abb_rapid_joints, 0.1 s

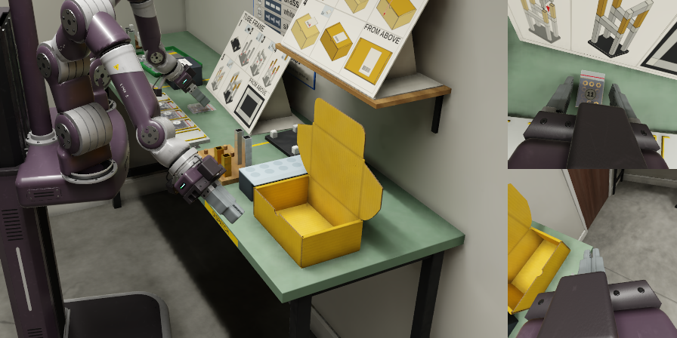R joints 53 -16 49 111 -35 -19 25, 354 -507 965, 62 -51 -60, -64 -77 -1, 4. L joints 43 9 38 119 -40 -28 14, 390 403 842, 61 16 -77, 25 -97 0, 69. Torso joints 607. Base. Camera 184 -1577 1658, 17 86 -48, 98 -19 0
T_ROB_R: MoveAbsJ [52.9,-16.1,48.6,111.3,-34.7,-19.3,25.3], vmax, fine, tool0;
T_ROB_R: g_MoveTo 4.0;
T_ROB_L: MoveAbsJ [42.9,9.2,37.9,119.4,-39.9,-28.2,13.8], vmax, fine, tool0;
T_ROB_L: g_MoveTo 69.1;
Set_torso [607.4];
Set_base [0.0,0.0,0.0];

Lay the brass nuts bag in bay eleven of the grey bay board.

T_ROB_R: g_MoveTo 7.0;
T_ROB_L: MoveAbsJ [42.6,10.6,40.3,117.6,-36.9,-29.7,11.0], vmax, fine, tool0;
Set_base [0.0,0.1,0.0];
